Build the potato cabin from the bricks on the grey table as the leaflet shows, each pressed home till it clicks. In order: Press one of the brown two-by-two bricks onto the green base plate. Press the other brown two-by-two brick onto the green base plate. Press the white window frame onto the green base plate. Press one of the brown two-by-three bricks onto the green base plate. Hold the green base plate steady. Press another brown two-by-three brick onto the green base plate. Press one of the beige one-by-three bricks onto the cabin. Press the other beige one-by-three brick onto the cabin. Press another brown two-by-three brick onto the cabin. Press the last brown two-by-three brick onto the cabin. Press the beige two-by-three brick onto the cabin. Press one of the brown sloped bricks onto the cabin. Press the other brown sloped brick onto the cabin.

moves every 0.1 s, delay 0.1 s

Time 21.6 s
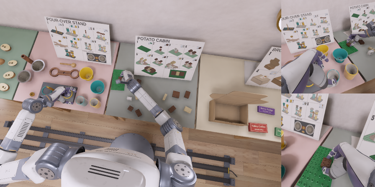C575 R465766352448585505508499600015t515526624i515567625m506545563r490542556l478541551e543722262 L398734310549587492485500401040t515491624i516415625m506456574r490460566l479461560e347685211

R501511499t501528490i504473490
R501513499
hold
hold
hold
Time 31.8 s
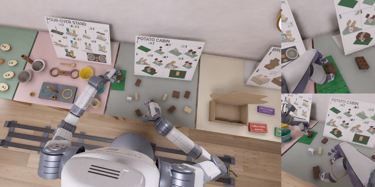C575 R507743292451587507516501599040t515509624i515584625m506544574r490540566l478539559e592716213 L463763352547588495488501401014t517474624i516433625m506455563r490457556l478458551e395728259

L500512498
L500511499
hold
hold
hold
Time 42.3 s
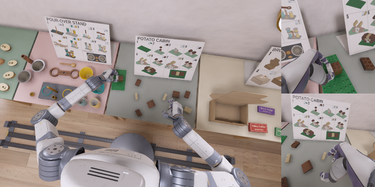C575 R541740296459589521546500589040t515509624i515584625m506544574r490540566l478539559e607698203 L459763352549587498494502400013t518473624i515434624m507455562r490457556l478458551e375709271

hold
L500508500t502463484i506534485
L500502499t501469488i505529489
L500499500499503501500t500473491i504525491
L500498500499505501500t501476492i504523492
L500498500500504500500t501478493i504521493
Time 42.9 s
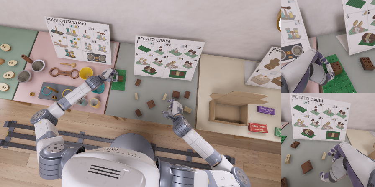C575 R541740296459589521546500589040t515509624i515584625m506544574r490540566l478539559e607698203 L459763353548587496491501400014t516473624i515433625m507455562r490457556l478458551e374708272

L500499500500502500500t501479494i503520494
L500502500t501480494i502519494
L500503501t502481495i502518495
L500503500i503517495
R500501500 L500503500t502482495
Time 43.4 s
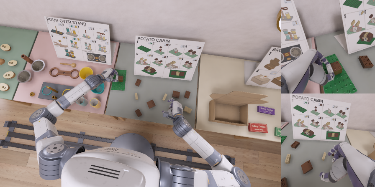C575 R541740296459589521546500589040t515509624i515584625m506544574r490540566l478539559e607698203 L459763352548587495488500401015t517474624i515433625m507455562r490457556l478458551e374707273

Lt501482495i502516496
hold
hold
L500501500500498500500
L501499500500497500500e500500499
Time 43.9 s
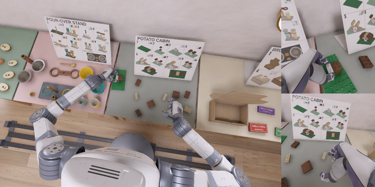C575 R541740296459589521546500589040t515509624i515584625m506544574r490540566l478539559e607698203 L459763352548587495489501401015t517474624i515433625m507455562r490457556l478458551e374708273

L501499500
hold
L500501500
L500502500
L500503500
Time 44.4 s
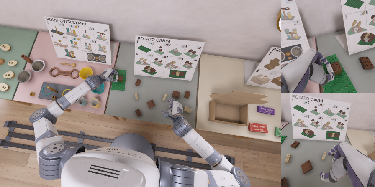C575 R541740296459589521546500589040t515509624i515584625m506544574r490540566l478539559e606698203 L459763353548587496491501400015t517474624i515433625m507455562r490457556l478458551e374707273

L500503500
hold
L500503500
hold
hold
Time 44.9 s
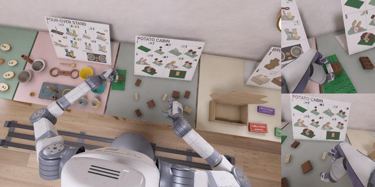C575 R541740296459589521546500589040t515509624i515584625m506544574r490540566l478539559e606698203 L459763353549587496491501400015t517474624i515433625m507455562r490457556l478458551e374708273

L500501500499501500500
L500499499499503500500
L500499499500503500500
hold
L500501500
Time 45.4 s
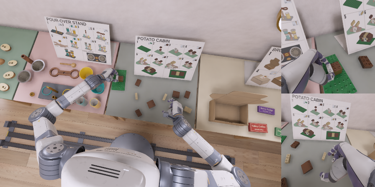C575 R541740296459589521546500589040t515509624i515584625m506544574r490540566l478539559e606698203 L459762352548587495488500401015t517474624i515433625m507455562r490457556l478458551e373706273

L500502500
L500503500
L500504500
hold
hold
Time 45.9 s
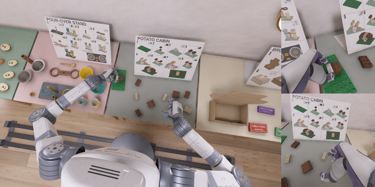C575 R541740296459589521546500589040t515509624i515584625m506544574r490540566l478539559e606698203 L459763352549587495488501401015t517474624i515433625m507455562r490457556l478458551e374707273

L500506500t501472491i504526490m500500501r500500501l501500501
L499508499t503459482i507538481
L499510499t503457479i508540479
L499511499499500501500t504456478r500499499
L499511499l500500499
Lt503457479
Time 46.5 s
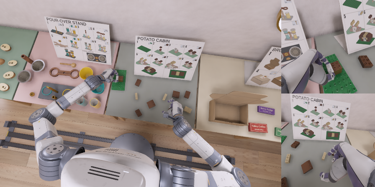C575 R541740296459589521546500589040t515509624i515584625m506544574r490540566l478539559e606698203 L459763352549587496488502401014t518473624i516434625m507455563r490457557l479458552e374707273

hold
hold
L500506500t501463484i506534484m500499499
L500502501t500469488i504529488
L500499501t500473491i504526491
L500495500t499475492i502523492
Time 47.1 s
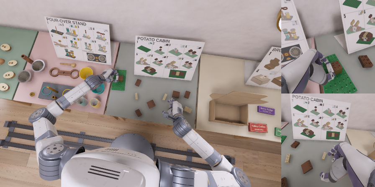C575 R541740296459589521546500589040t515509624i515584625m506544574r490540566l478539559e606698203 L459763352548587495488500401015t518473624i520434625m507454562r490457556l478458551e374707273

L499493500t500478493i498521492
L497493500t502479494i501520494
Lt503480494i503519494
Lt503481495i503518495
L500500501i503517495
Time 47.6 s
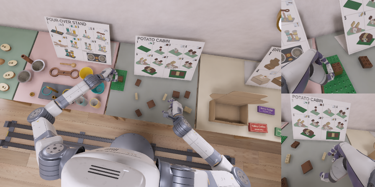C575 R541740296459589521546500589040t515509624i515584625m506544574r490540566l478539559e606698203 L458761352548587494488500401015t517474624i515433625m507454562r490457556l478458551e373706273

Lt501482495
hold
L501501499500502500500
L502502500500504500500t501483495
L502503501500506501500i502516495
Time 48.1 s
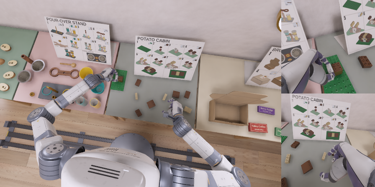C575 R541740296459589521546500589040t515509624i515584625m506544574r490540566l478539559e606698203 L458761352548587493485500401015t517474624i515433625m507454562r490457556l478458551e373705274

L503502501501507501500
L502502500501506500500
L500502501500503500500
L500503500
L501503500
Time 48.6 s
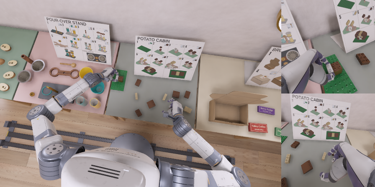C575 R541740296459589521546500589040t515509624i515584625m506544574r490540566l478539559e606698203 L459762352547588490478501402015t517474624i515433625m507454562r490457556l478458551e373703276

L500504500
hold
L500503499
hold
hold
L499504500t500479494i503521494m500501501l500500501
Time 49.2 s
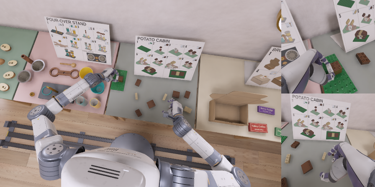C575 R541740296459589521546500589040t515509624i515584625m506544574r490540566l478539559e606698203 L459763352547588490478501402015t518474624i515433625m507454562r490457556l478458551e373704276

L499507499t502466487i506533486m500501502r500501501
L499508499t503457480i508541479m500501501
L499508498i509541478
L499508498i508541478r500499499
Lt503458479m500499499l501500499
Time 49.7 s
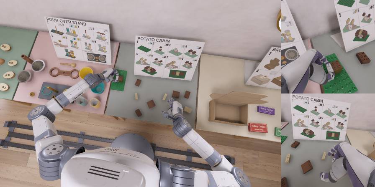C575 R541740296459589521546500589040t515509624i515584625m506544574r490540566l478539559e606698203 L459764352547588491478502402013t518473624i515433625m507455563r490457556l478458551e374704276

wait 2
L500505500
L500503501t502468487i506533486
L500502501t501489497i502512497
L500501501t500501500i500499500
Lt500503500i500497500
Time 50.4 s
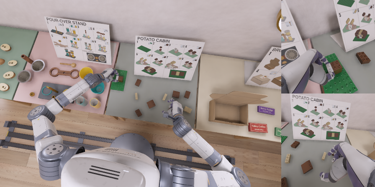C575 R541740296459589521546500589040t515509624i515584625m506544574r490540566l478539559e606698203 L459764352547588490478501402015t518474624i515433625m507455563r490457556l478458551e373704276

Lt500504500i500495500
Lt498509499i500491500m500501505r500502503l500502504
L501498500t498508500m500502507r500501503l500501503
L501492500t498504500i500497500m500502507r500502506l501502506
L502486500t498506500i500495500m500500506r500501504l500501503
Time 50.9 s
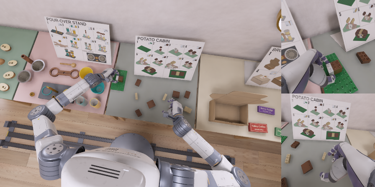C575 R541740296459589521546500589040t515509624i515584625m506544574r490540566l478539559e606698203 L459764352547588490478500402028t516483624i515423625m507456568r490458559l478460554e373704276

L509483498500501500500t499512500i500489500m500500505
L520484495500503499500t499511500r500500502l500500502
L534491492499506498500r500500502
L545498491499508498500r500500502e523507515
L551503489499508498500r500500502l501500502e528509516
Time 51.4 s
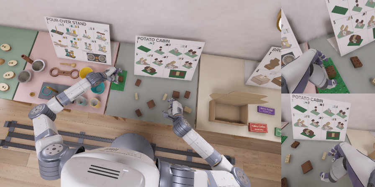C575 R541740296459589521546500589040t515509624i515584625m506544574r490540566l478539559e606698203 L469757350548587487472500404045t515494624i515412625m507457574r490459564l478461558e378705280

L550504489499508498500
L544504490499507498500r500500502
L536503492499506499500r500501501
L526501494500504499500
L517501496500503499500
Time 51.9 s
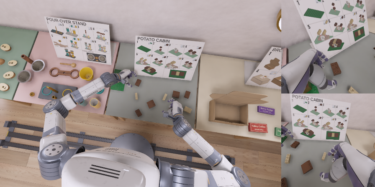C575 R541740296459589521546500589040t515509624i515584625m506544574r490540566l478539559e606698203 L491759345548585479461499408046t515495624i515412625m507457574r490460566l479461560e391709285

L507501498
hold
hold
hold
hold
L501505503
